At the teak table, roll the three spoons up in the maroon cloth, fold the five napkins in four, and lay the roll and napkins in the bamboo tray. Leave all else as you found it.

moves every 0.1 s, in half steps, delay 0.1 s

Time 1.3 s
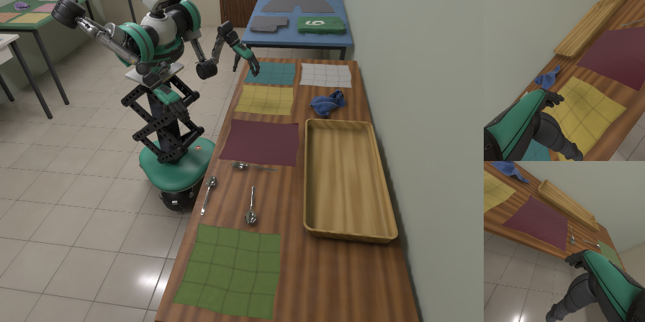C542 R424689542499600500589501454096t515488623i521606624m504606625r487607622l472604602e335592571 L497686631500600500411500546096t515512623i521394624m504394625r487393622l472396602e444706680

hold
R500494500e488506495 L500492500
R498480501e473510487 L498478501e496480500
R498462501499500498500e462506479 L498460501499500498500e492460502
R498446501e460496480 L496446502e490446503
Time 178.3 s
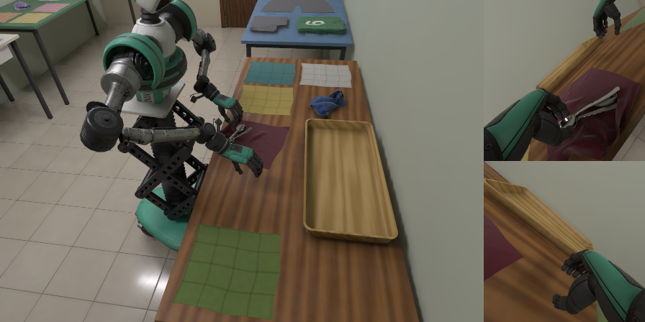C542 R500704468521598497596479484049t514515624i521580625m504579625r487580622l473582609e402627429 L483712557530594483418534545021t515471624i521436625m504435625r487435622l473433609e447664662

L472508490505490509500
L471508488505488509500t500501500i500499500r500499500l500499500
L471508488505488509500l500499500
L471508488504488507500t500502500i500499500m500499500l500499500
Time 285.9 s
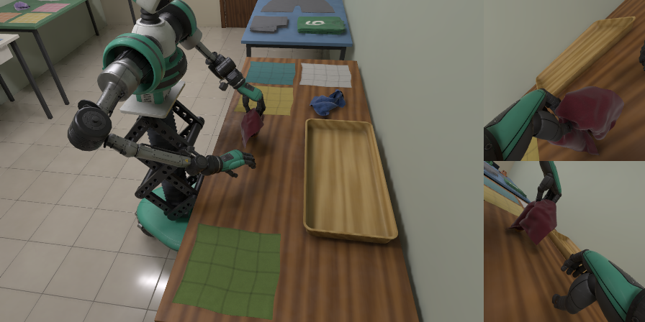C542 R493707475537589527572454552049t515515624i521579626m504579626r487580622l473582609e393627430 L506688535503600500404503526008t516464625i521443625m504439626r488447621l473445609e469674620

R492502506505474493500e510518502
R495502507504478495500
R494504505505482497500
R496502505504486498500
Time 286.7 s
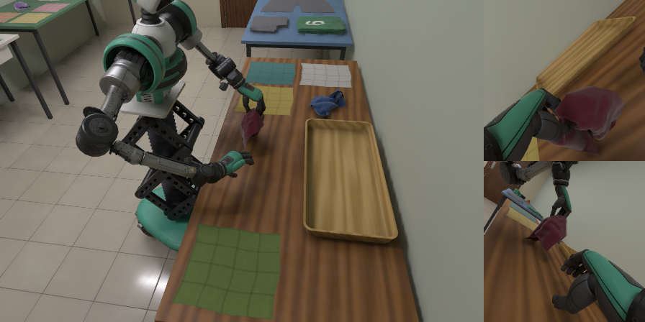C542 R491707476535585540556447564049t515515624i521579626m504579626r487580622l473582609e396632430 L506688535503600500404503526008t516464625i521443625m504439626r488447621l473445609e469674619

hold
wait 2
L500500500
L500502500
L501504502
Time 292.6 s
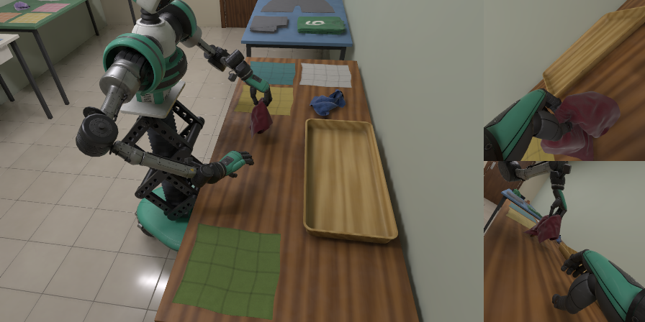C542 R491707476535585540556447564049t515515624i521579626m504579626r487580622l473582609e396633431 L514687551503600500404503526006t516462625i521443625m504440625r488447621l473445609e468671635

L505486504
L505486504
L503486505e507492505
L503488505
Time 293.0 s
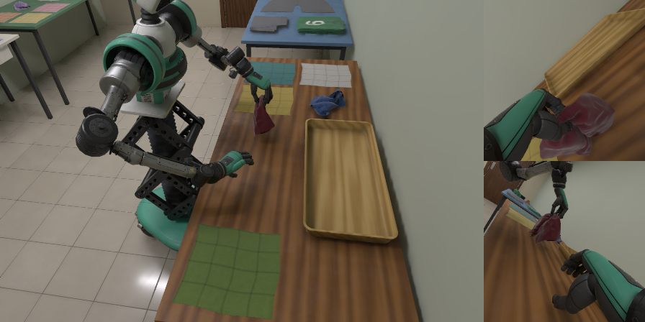C542 R491707476535585540556447564049t515515624i521579626m504579626r487580622l473582609e396633431 L514684552503600500404503526006t516462625i521443625m504440625r488447621l473445609e468670635

L502490504
L501490502
L501492502
L501494502
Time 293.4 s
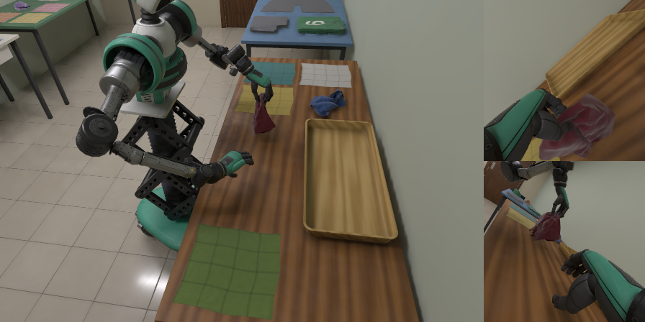C542 R491707476535585540556447564049t515515624i521579626m504579626r487580622l473582609e396633431 L515682553503600500404503526006t516462625i521443625m504440625r488447621l473445609e470669635

L501496502
hold
hold
hold
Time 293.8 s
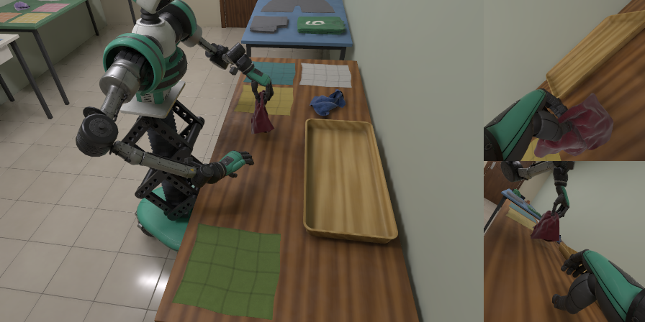C542 R491707476535585540556447564049t515515624i521579626m504579626r487580622l473582609e396633431 L515681553503600500404503526006t516462625i521443625m504440625r488447621l473445609e470669635

hold
hold
hold
hold
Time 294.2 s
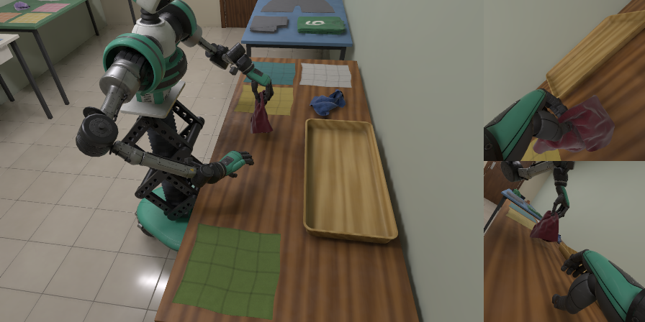C542 R491707476535585540556447564049t515515624i521579626m504579626r487580622l473582609e396633431 L515681553503600500404503526006t516462625i521443625m504440625r488447621l473445609e470669635

hold
hold
hold
hold
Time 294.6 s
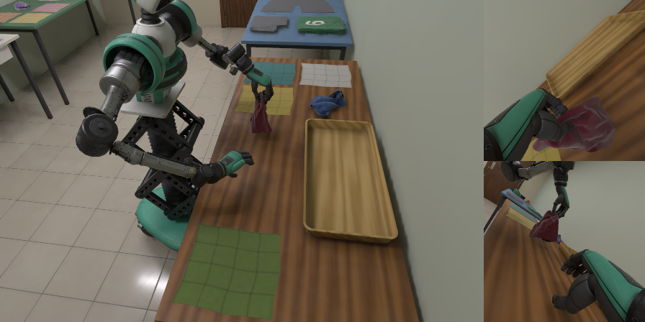C542 R491707476535585540556447564049t515515624i521579626m504579626r487580622l473582609e396633431 L515681553503600500404503526006t516462625i521443625m504440625r488447621l473445609e470669635

hold
hold
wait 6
L498498496
L494498492
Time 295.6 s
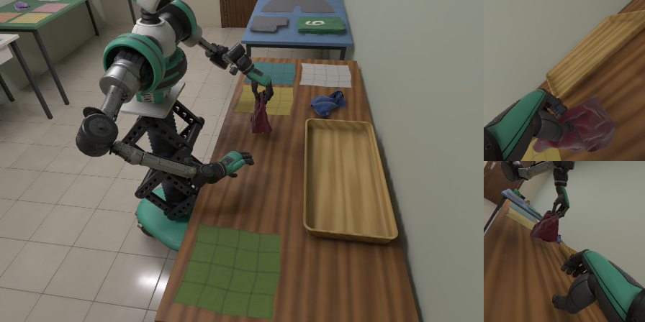C542 R491707476535585540556447564049t515515624i521579626m504579626r487580622l473582609e396633431 L515681553503600500404503526006t516462625i521443625m504440625r488447621l473445609e470669635

L489498483
L485500476500498500500
L482500469
L478500462500498500500
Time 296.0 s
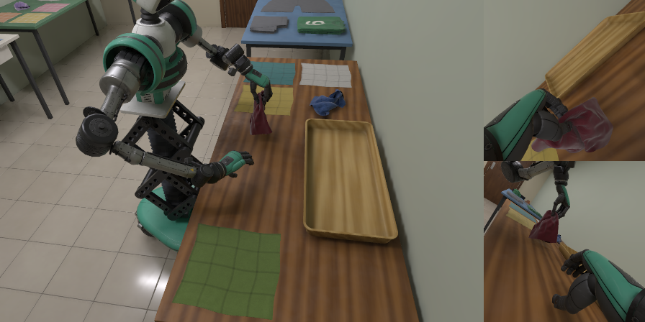C542 R491707476535585540556447564049t515515624i521579626m504579626r487580622l473582609e396633431 L513681550503600500403503526006t516462625i521443625m504440625r488447621l473445609e470670633

L476498458
L472498456500498500500
L471500454
L471500452500498500500
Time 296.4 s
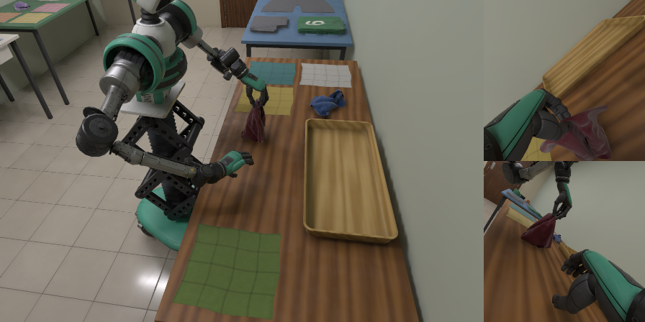C542 R491707476535585540556447564049t515515624i521579626m504579626r487580622l473582609e396633431 L509681542503600500403503525005t516461624i521443625m504440625r488447621l473445609e472671625

L471500452
L471498454500498500500
L475500457t499503500i500498500m500501500r500495500l500494500
L476500458500498500500e504498460
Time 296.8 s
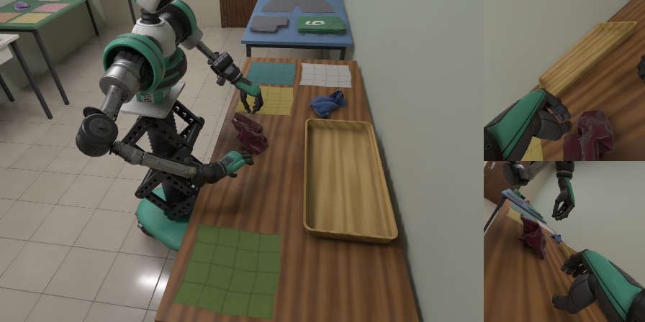C542 R491707476535585540556447564049t515515624i521579626m504579626r487580622l473582609e396633431 L503681533503600500403503523005t516461624i521443625m504440625r488447621l473445609e472673615

L480500465m500501500e503496467
L481498472500498500500e501498472
L487500480500498500500t500501500
L491500487
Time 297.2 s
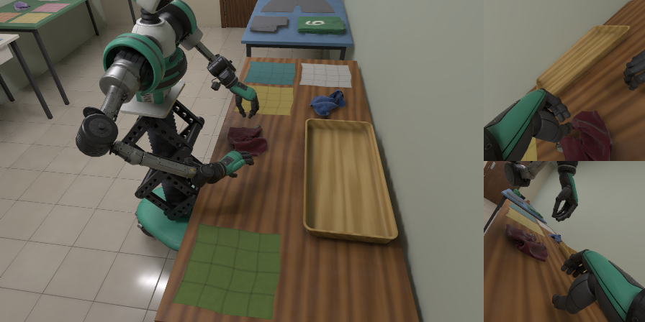C542 R491707476535585540556447564049t515515624i521579626m504579626r487580622l473582609e396633431 L499681525503600500403503522008t515464624i521441625m504441625r488442621l473439609e473672608

L497502495500498500500
L500502500
L503506501498498501500
L504510503
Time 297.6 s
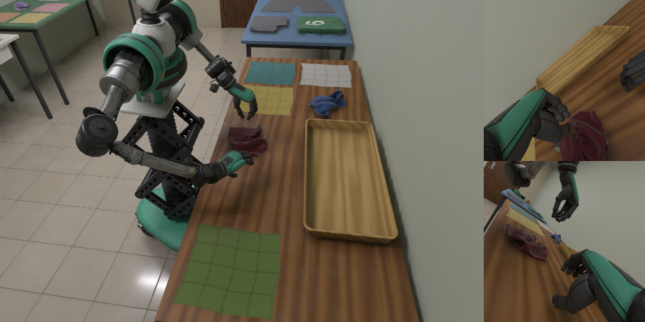C542 R491707476535585540556447564049t515515624i521579626m504579626r487580622l473582609e396633431 L498682524503600500402503521009t515465624i521441625m504441625r488442621l473439609e472672605

L504516503500498500500
L506518503
L506522503
L506522503500498500500
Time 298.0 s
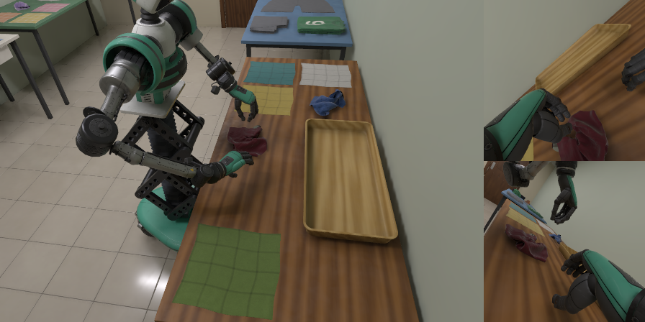C542 R491707476535585540556447564049t515515624i521579626m504579626r487580622l473582609e396633431 L499685524503600500402503520009t515465624i521441625m504441625r488442621l473439609e472673607

L506524503
L509524504
L509526504
L510526506499498498500
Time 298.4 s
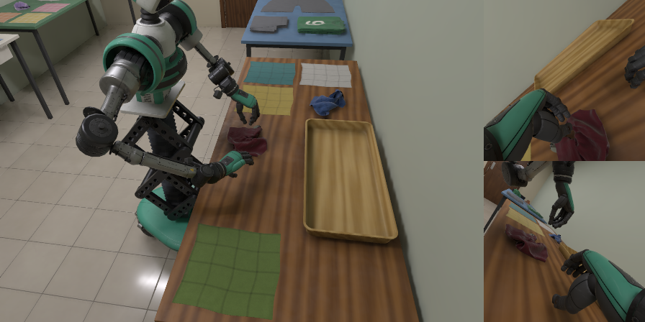C542 R491707476535585540556447564049t515515624i521579626m504579626r487580622l473582609e396633431 L500689525503600500402503519009t515465624i521441625m504441625r488442621l473439609e470674609

L508526507
L508526507
L509524504
L510522506
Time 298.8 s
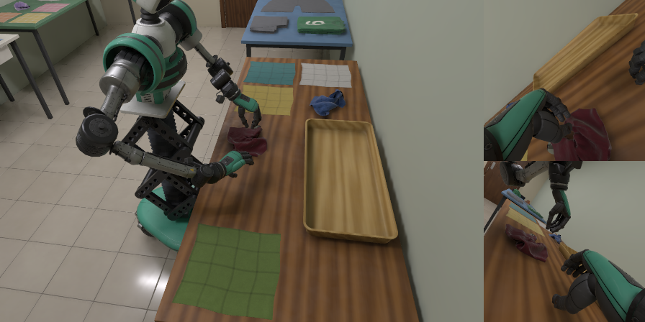C542 R491707476535585540556447564049t515515624i521579626m504579626r487580622l473582609e396633431 L502695526504600500402504518009t515465624i521441625m504441625r488442621l473439609e469675611

L510520506500498500500
L509520509
L512520510
L513520511
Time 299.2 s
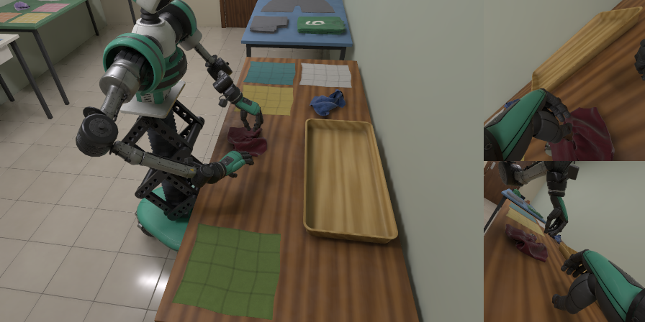C542 R491707476535585540556447564049t515515624i521579626m504579626r487580622l473582609e396633431 L504699527504600500402503517009t515465624i521441625m504441625r488442621l473439609e468676613

L514520513e502498517
L514520513500498500500e502498517
L514520513
L515520515
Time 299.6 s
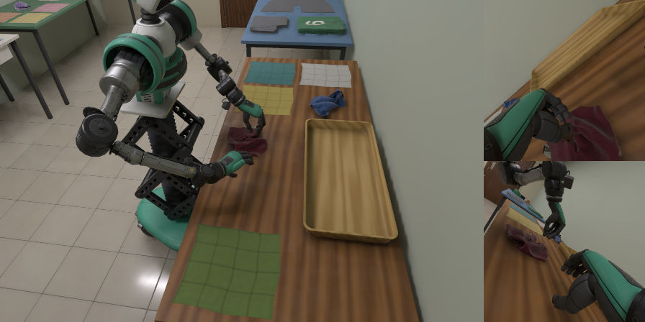C542 R491707476535585540556447564049t515515624i521579626m504579626r487580622l473582609e396633431 L507703529504600500401503517009t515465624i521441625m504441625r488442621l473439609e468676616

L515518515
L515518515
L513518516
L512518514
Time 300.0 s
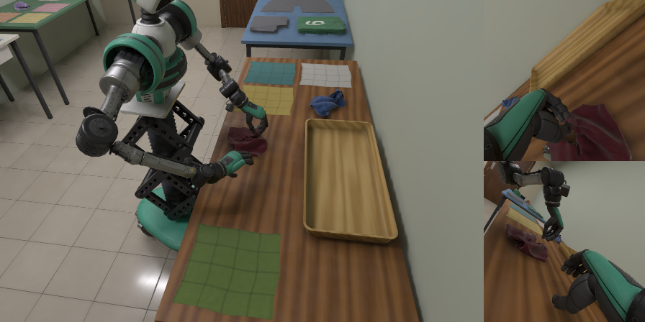C542 R491707476535585540556447564049t515515624i521579626m504579626r487580622l473582609e396633431 L510707532503600500401503516009t515465624i521441625m504441625r488442621l473439609e467676619

L511516512
L512516510
L510518511
L510518511
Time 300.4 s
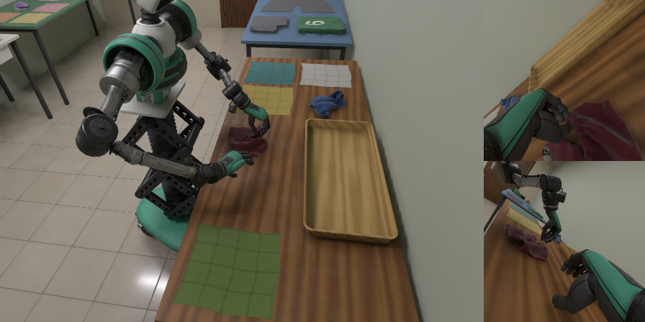C542 R491707476535585540556447564049t515515624i521579626m504579626r487580622l473582609e396633431 L512711535503600500401503516009t515465624i521441625m504441625r488442621l473439609e467676622

L510516511
L510516511
L509516509
L509516509
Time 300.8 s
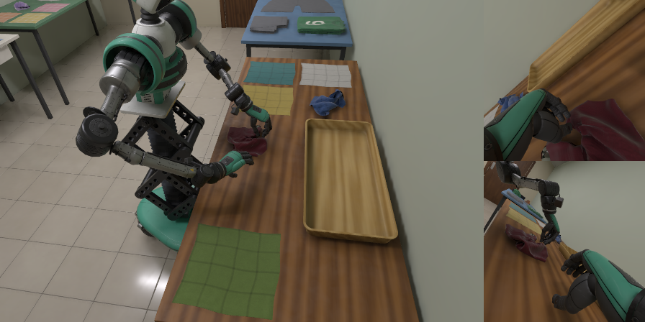C542 R491707476535585540556447564049t515515624i521579626m504579626r487580622l473582609e396633431 L514714537503600500401503516009t515465624i521441625m504441625r488442621l473439609e466676624

L509516509
L508514507
L506512508
L505510506
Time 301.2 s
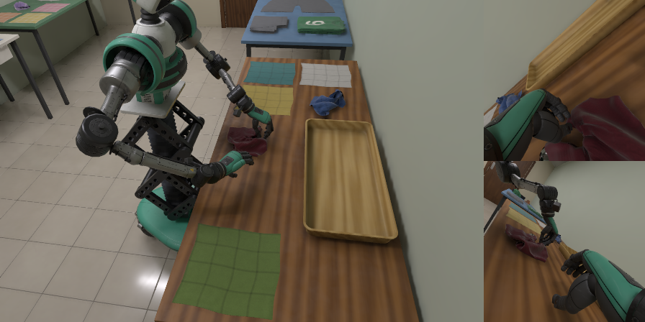C542 R491707476535585540556447564049t515515624i521579626m504579626r487580622l473582609e396633431 L516718538503600500401503516009t515465624i521441625m504441625r488442621l473439609e465676625

L505508504
L504504503
hold
hold
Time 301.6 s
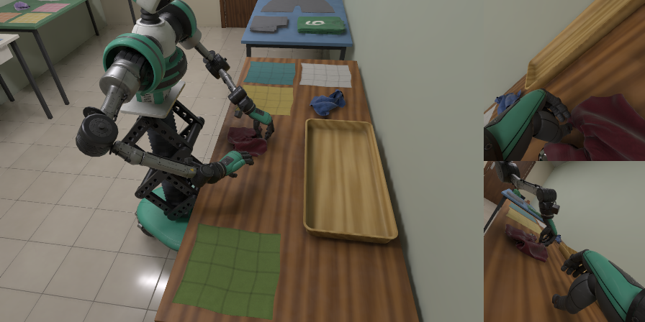C542 R491707476535585540556447564049t515515624i521579626m504579626r487580622l473582609e396633431 L517719539503600500401503516009t515465624i521441625m504441625r488442621l473439609e465676626

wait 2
L500496500t500502500i500499500m500499500r500498500l500499500
L499490503t500503500i500497500m500497500r500496500l500497500
L500482504
L501476506t500503500m500497500e510492506
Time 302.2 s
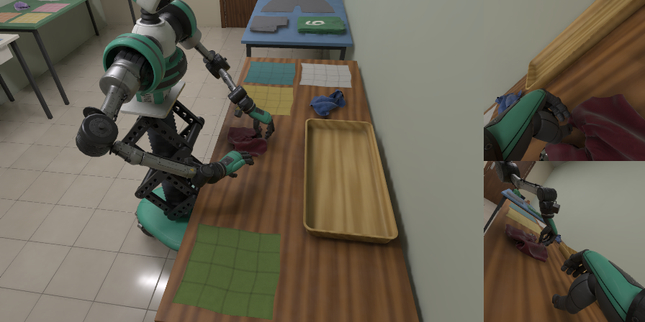C542 R491707476535585540556447564049t515515624i521579626m504579626r487580622l473582609e396633431 L517718540503600500401503516012t515467624i521440625m504440625r488439621l473437609e465676626

L501472506i500498500r500498500l500498500e512490505
L501470506t500503500i500497500m500498500r500498500l500497500
L502472508m500498500r500498500
L503474510t500503500i500497500m500497500r500497500l500498500
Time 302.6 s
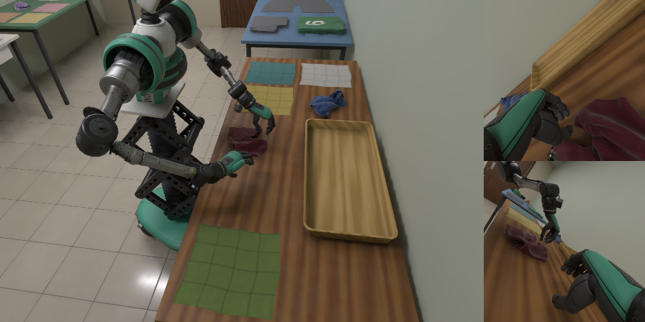C542 R491707476535585540556447564049t515515624i521579626m504579626r487580622l473582609e396633431 L517713541504600500401504516018t515470624i521437625m504437625r488436621l472434609e467675627

L498476514l500498500
L497478520500504500500t501503500i500498500m500497500r500497500l500498500
L493480531500508500500l500498500
L492478540499512498500t500502500i500498500m500498500r500498500l500497500
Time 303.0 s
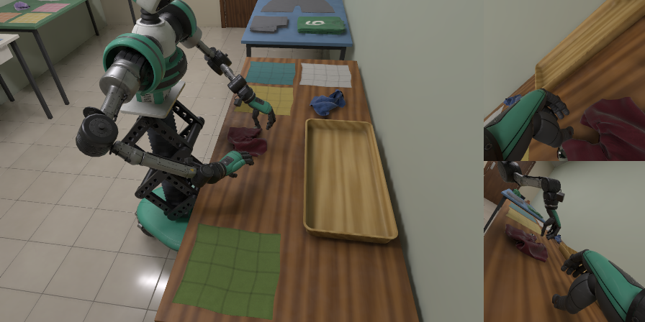C542 R491707476535585540556447564049t515515624i521579626m504579626r487580622l473582609e396633431 L517708544504600500402504518024t515473624i521434625m504434625r488433621l472432609e467673630

L487478549499516498500l500498500
L487478557499520498500t500502500i500497500m500498500r500498500l500497500
L484480560499522498500t500502500
L483480563499522498500t500503500i500497500m500497500r500497500l500498500
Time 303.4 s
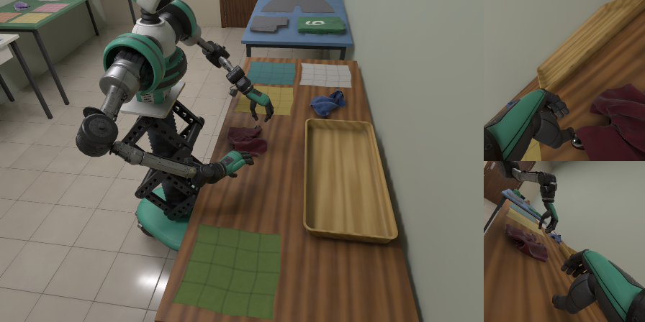C542 R491707476535585540556447564049t515515624i521579626m504579626r487580622l473582609e396633431 L514704554505600499405505529028t515474624i521432625m504432625r488431621l472429609e465670642

L483482563499522498500e478446584
L483482563499522498500t500503500i500498500m500497500r500497500l500498500
L484484560499522498500
L484486556499520498500t500503500i500498500m500498500r500498500l500497500
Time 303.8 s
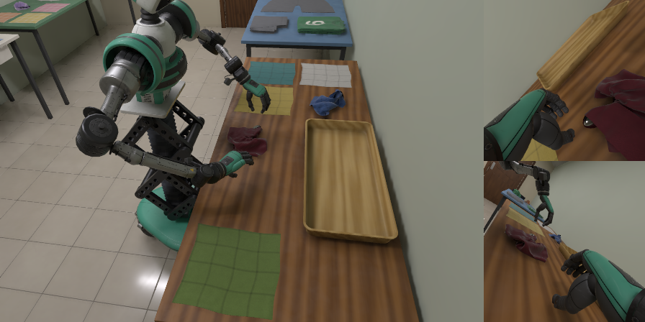C542 R491707476535585540556447564049t515515624i521579626m504579626r487580622l473582609e396633431 L511700567507600497410507543034t515477624i521429625m504429625r488428621l472427609e460660659

L487488548499518498500
L489490540500516500500t500503500i500497500m500498500r500498500l500497500
L492492529500512500500
L495496521
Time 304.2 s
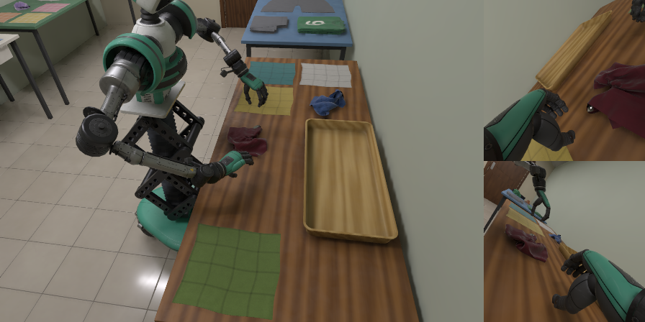C542 R491707476535585540556447564049t515515624i521579626m504579626r487580622l473582609e396633431 L508698576507600496416508554039t515480624i521426625m504427625r488426621l472424609e454648670

hold
L499498503500502500500
hold
hold
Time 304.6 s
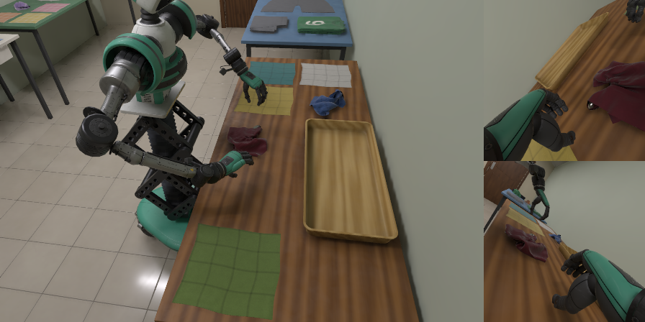C542 R491707476535585540556447564049t515515624i521579626m504579626r487580622l473582609e396633431 L508698578507600496418508556040t515481624i521425625m504426625r488425621l472423609e452644673

L500500500
L497502499i500499500m500499500r500499500l500499500
L494502497
L486504491500504500500t500502500i500498500m500498500r500498500l500498500
L482508487500506500500
